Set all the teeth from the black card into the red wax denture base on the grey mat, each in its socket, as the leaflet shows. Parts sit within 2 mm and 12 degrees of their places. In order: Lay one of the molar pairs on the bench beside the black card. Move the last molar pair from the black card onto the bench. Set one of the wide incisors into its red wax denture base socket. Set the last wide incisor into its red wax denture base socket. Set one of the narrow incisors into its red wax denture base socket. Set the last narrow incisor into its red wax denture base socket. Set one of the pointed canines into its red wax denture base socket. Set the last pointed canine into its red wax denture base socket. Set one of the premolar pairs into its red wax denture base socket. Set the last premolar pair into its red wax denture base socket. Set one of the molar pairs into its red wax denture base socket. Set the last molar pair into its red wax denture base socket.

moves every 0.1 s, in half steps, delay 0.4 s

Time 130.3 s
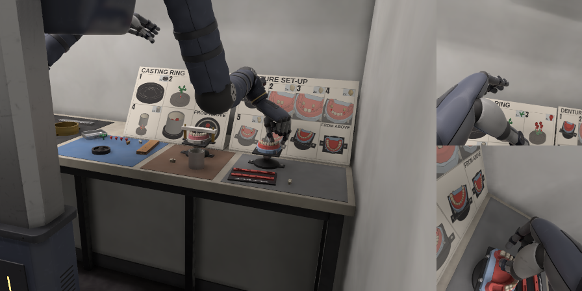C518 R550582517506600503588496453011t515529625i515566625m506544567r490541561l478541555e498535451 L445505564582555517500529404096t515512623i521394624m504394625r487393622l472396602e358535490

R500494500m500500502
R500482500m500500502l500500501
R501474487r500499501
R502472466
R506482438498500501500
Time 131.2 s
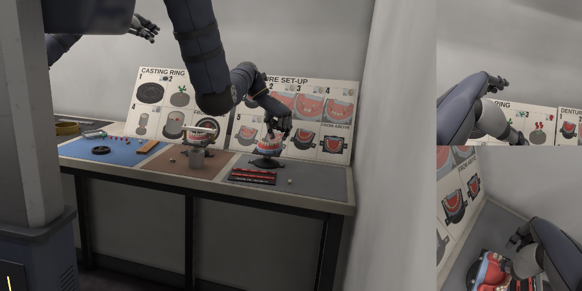C518 R550576512506600503588496453011t515529625i515565625m507544574r490540566l479539560e498537444 L445505564582555517500529404096t515512623i521394624m504394625r487393622l472396602e358535490

R509564422497498503500
R505568443497498503500
R502560471
R500542489
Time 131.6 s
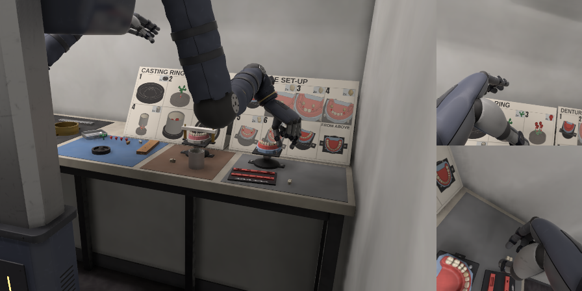C518 R553580490503600501589498454011t515529625i515565625m507544574r490540566l479539560e498538424 L445505564582555517500529404096t515512623i521394624m504394625r487393622l472396602e358535490

R500522496
R500508500
R500502500
hold
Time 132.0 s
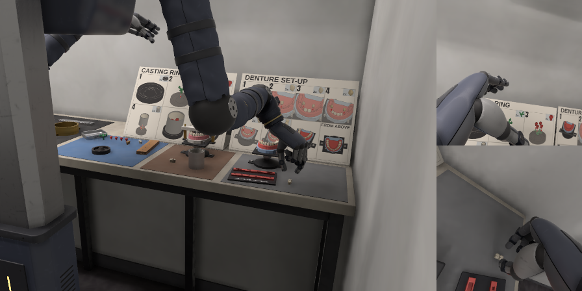C518 R554594480500600500590500456011t515529625i515565625m507544574r490540566l479539560e496538418 L445505564582555517500529404096t515512623i521394624m504394625r487393622l472396602e358535490

hold
R500508500498496501500
R499516498498490501500
R500516500
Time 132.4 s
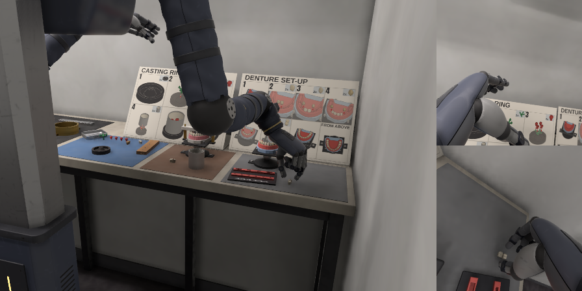C518 R554596480501600500590500455011t515529625i515565625m507544574r490540566l479539560e495538418 L445505564582555517500529404096t515512623i521394624m504394625r487393622l472396602e358535490

R500512500
R500506500
hold
hold
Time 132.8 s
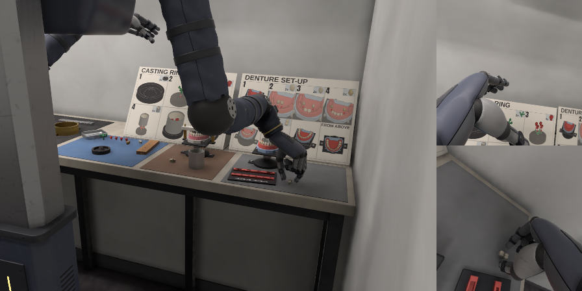C518 R554599480500600499591500459011t515529625i515565625m507544574r490540566l479539560e496538417 L445505564582555517500529404096t515512623i521394624m504394625r487393622l472396602e358535490

Rt500506500i500495500
hold
Ri500495500
Rt500505500i500495500
Rt500505500i501495500
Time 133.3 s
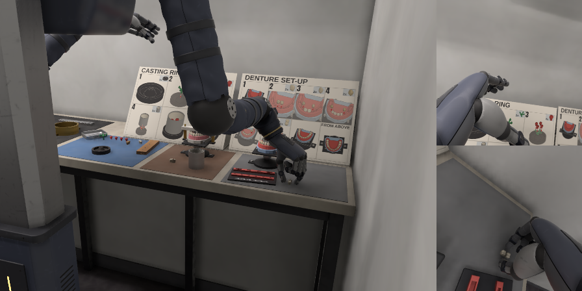C518 R554599479500600499591500459009t515530625i515564625m507544574r490540566l479539560e496538418 L445505564582555517500529404096t515512623i521394624m504394625r487393622l472396602e358535490

Rt500505500i501495500
Rt500502499i500498499
Rt501506498i501494498m500500499r500500499l500500499
Rt501507497i501492497m500500497r500500497l501500497
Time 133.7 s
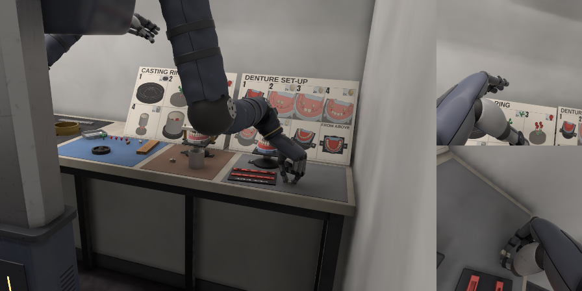C518 R554599479500600499591500459000t515536625i516558626m507544574r490540566l479539560e496538418 L445505564582555517500529404096t515512623i521394624m504394625r487393622l472396602e358535490

Rt501508498
Rm500500497r500500497
Rm500500497r500500497l500500498
Rm500500497l500500498
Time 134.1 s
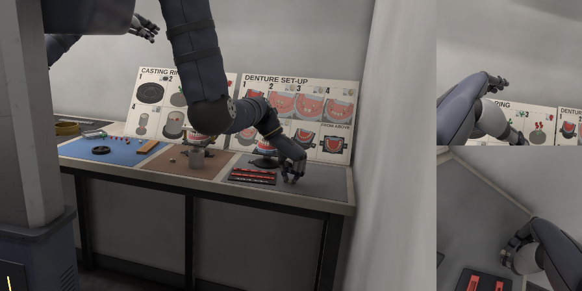C518 R554599479500600499591500459000t515537624i516557625m507544573r490540565l479539558e496538418 L445505564582555517500529404096t515512623i521394624m504394625r487393622l472396602e358535490

Rm500500497r500500497l500500498
Rm500500497l500501498
hold
R500496500m500500497r499501498l500501498
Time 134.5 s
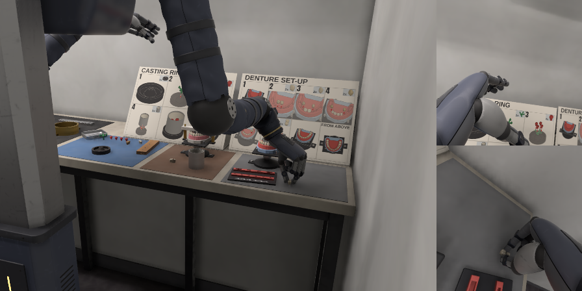C518 R554599479500600499591500459000t515537625i516557625m507544568r491540560l479539555e496538418 L445505564582555517500529404096t515512623i521394624m504394625r487393622l472396602e358535490

R500492500
R500490500
R498478501r500502499l500501499e508496492
R498458505500498500500
R492442521
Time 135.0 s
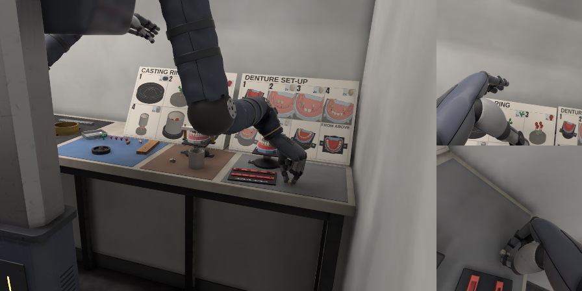C518 R554599480500600499591500459000t515537625i516557625m507544565r490541558l479540553e496538417 L445505564582555517500529404096t515512623i521394624m504394625r487393622l472396602e358535490

R486430541500496500500
R477432561500494500500
R471446577500492500500
R466462587500492500500
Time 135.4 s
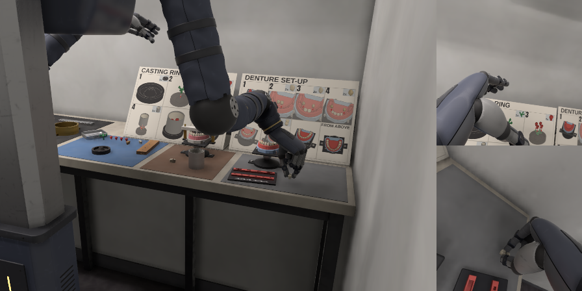C518 R554592480500600499592499460000t515537625i516557625m507544564r490542557l478541552e497538417 L445505564582555517500529404096t515512623i521394624m504394625r487393622l472396602e358535490

R465474590500492500500e502498574
R464486591500492500500e501496576
R464496592501494502500e493492578
R469504579501496502500
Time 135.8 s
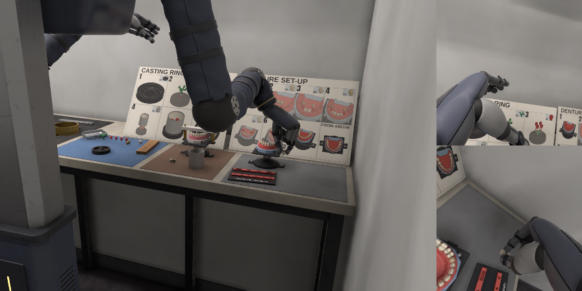C518 R548578495501600500594499465000t515538625i516557625m507544564r490543557l478541552e497538430 L445505564582555517501529404096t515512623i521394624m504394625r487393622l472396602e358535490

R478512558500496500500
R484514533
R494508516
hold
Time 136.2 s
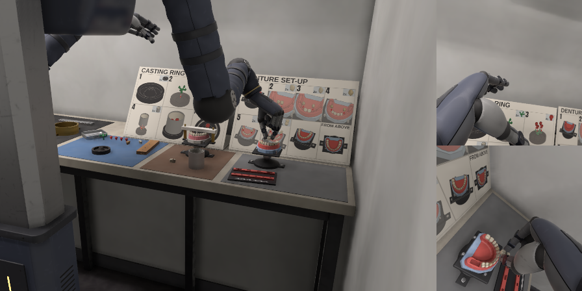C518 R540576515500600500595500469000t515538625i516557625m507544564r490543557l478541552e496537446 L445504564582555517501529404096t515512623i521394624m504394625r487393622l472396602e358535490

R500500500
R500500500
hold
hold
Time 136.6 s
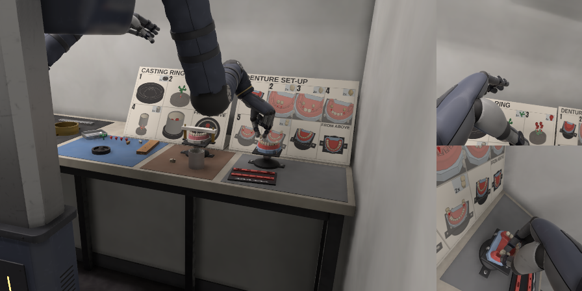C518 R537578522500600499596500471000t515538625i516557625m507544564r490543557l478541552e495536450 L445505564582555517500529404096t515512623i521394624m504394625r487393622l472396602e358535490

R497502499503502492500
R495506498504504485500
R495508498504504489500
R499510498
R500510500
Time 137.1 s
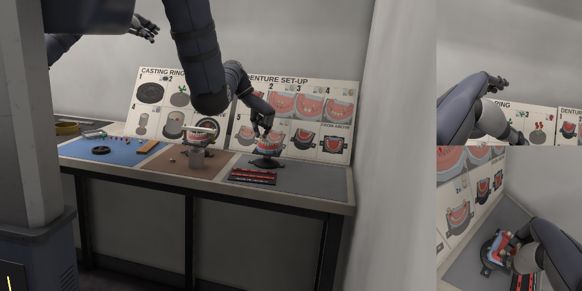C518 R537579522503600501595498470000t515538625i516557625m507544564r490543557l478541552e494536450 L445505564582555517500529404096t515512623i521394624m504394625r487393622l472396602e358535490

R500508500
R500506500
R500506500
hold
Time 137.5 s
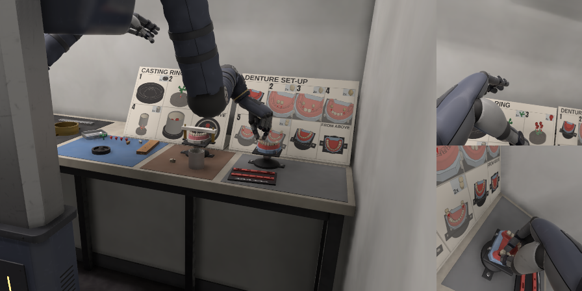C518 R537581522507600502595494468000t515538625i516557625m507544564r490543557l478541552e493537449 L445505564582555517500529404096t515512623i521394624m504394625r487393622l472396602e358535490

hold
R500500500
hold
Rt501505498i501495498
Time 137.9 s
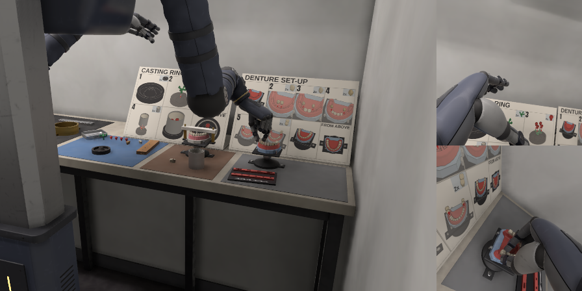C518 R537582522507600502595494468000t515538625i516557625m507544564r490543557l478541552e493537449 L445505564582555517500529404096t515512623i521394624m504394625r487393622l472396602e358535490

Rt500502499i500498499
Rt500499500i500501500
Rt500498500i500502500
Rt500497500i500503500
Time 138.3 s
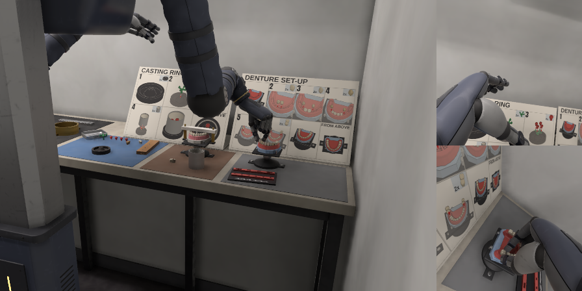C518 R537582522507600502595494468000t515537625i516557625m507544564r490543557l478541552e493537449 L445505564582555517500529404096t515512623i521394624m504394625r487393622l472396602e358535490

Rt500496500i499504500
Rt500491500i499508500m500499504r500500503l500500502
Rm500500504r500500504l500499503
Rr500499504l500499503
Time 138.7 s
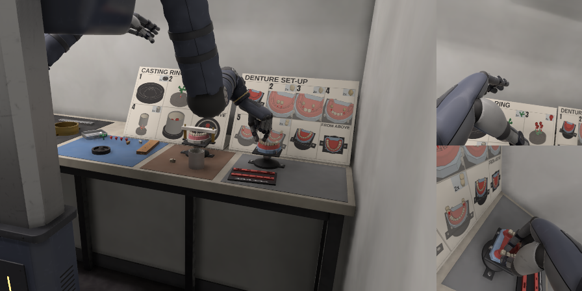C518 R537582522507600502595494468001t515535624i516559625m507544564r490543557l478541552e493537449 L445505564582555517500529404096t515512623i521394624m504394625r487393622l472396602e358535490

Rm500500502r500500503l500499502
Rm499500502r500498504l501498503
Rl501498503
R500498500m500500502r500498503l501499504
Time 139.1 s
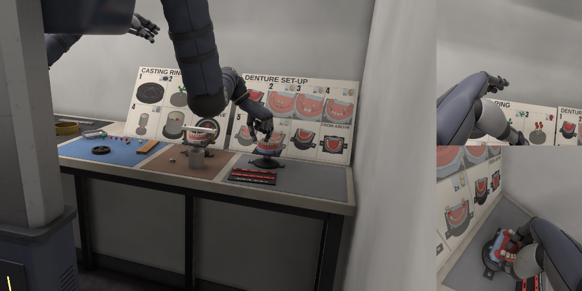C518 R537582522507600502595494468013t515527624i515566625m507544568r490542561l478540554e493537449 L445505564582555517500529404096t515512623i521394624m504394625r487393622l472396602e358535490

R500488500m500500502r500500502l500500502
R499476498m500500502
R501462493504496498500m500500502r500500501
R505452487507494497500m500500502
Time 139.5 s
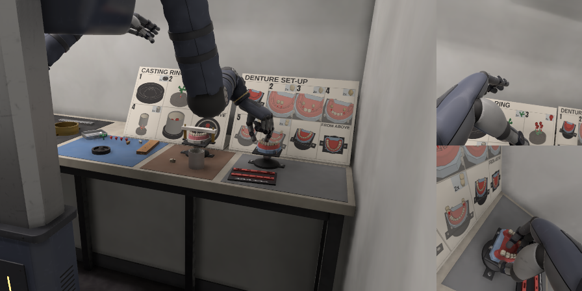C518 R537582522507600502595494468014t515526624i515567625m506544570r490540565l479538558e493537449 L445505564582555517500529404096t515512623i521394624m504394625r487393622l472396602e358535490

R508454474516490497500m500500502
R512460462524484496500m500500502
R512468458529480496500e517506401
R514476459529480496500
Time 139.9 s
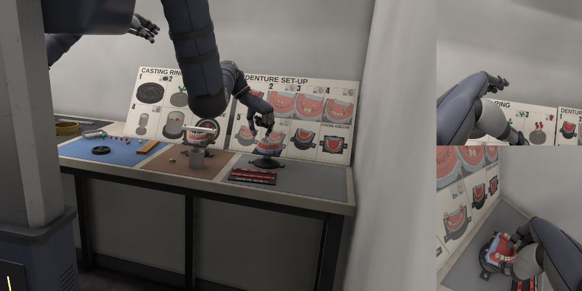C518 R537574521508600505595494471014t515526624i515567625m506543572r490540566l478539559e494537446 L445505564582555517500529404096t515512623i521394624m504394625r487393622l472396602e358535490

R514484459530482498500
R513488459530482498500
R514492459530482498500
R514494457529482500500
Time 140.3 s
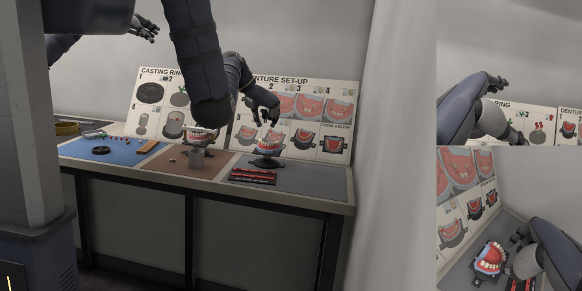C518 R540566513509596527598496483014t515526624i515567625m506543574r490540566l478539559e497538426 L445505564582555517500529404096t515512623i521394624m504394625r487393622l472396602e358535490

R515496456529482502500
R517500455529482502500e507456403
R519504450530482504500
R520506447528484505500
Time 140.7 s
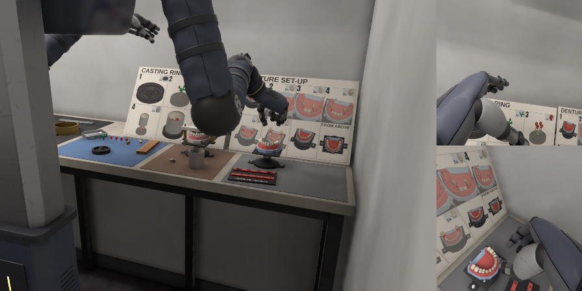C518 R543564504504588548600497496014t515526624i515567625m506543574r490540566l478539559e498534404 L445505564582555517500529404096t515512623i521394624m504394625r487393622l472396602e358535490

R518512452523488503500
R514518463516492502500
R508514479
R502508490503498501500
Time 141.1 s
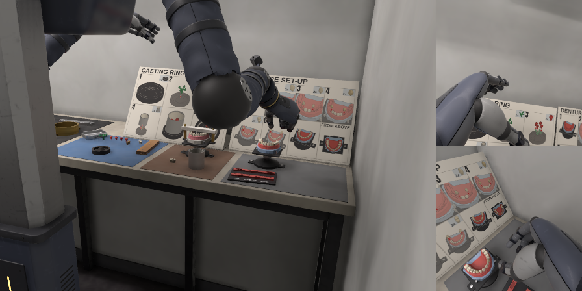C518 R547564494494575566600500509014t515526624i515567625m506543574r490540566l478539559e500524383 L445505564582555517500529404096t515512623i521394624m504394625r487393622l472396602e358535490

hold
R502500499
hold
hold
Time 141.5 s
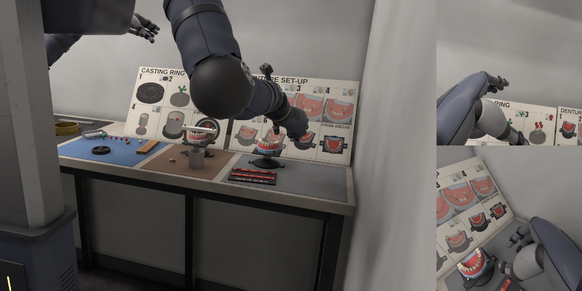C518 R549567489490570571599500513014t515526624i515567625m506543574r490540566l478539559e499520378 L445505564582555517500529404096t515512623i521394624m504394625r487393622l472396602e358535490

hold
hold
hold
hold
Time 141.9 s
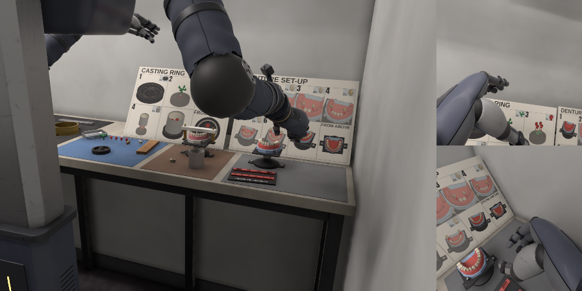C518 R549567489490570571599500513014t515526624i515567625m506543574r490540566l478539559e499519378 L445505564582555517500529404096t515512623i521394624m504394625r487393622l472396602e358535490

hold
hold
hold
hold
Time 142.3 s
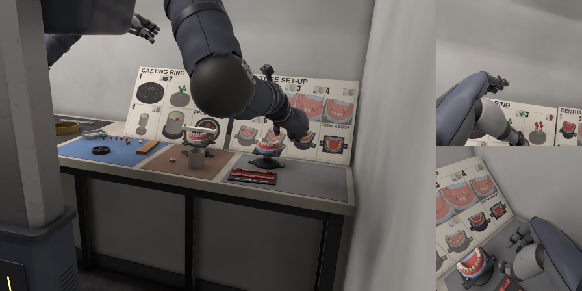C518 R549567489490570571599500513014t515526624i515567625m506543574r490540566l478539559e499519378 L445505564582555517500529404096t515512623i521394624m504394625r487393622l472396602e358535490

done
